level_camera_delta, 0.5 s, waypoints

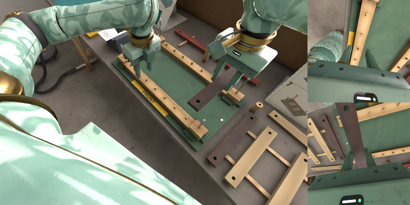R 187 306 252, 0 100 -1, -64 1 77, 33. L -36 388 368, -1 100 0, 77 0 64, 42. Base. Head 35 59. Camera 1286, 0 86 52, 100 0 0

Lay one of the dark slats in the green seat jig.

R494593511501500500467 L501500500 B500500500 E499500
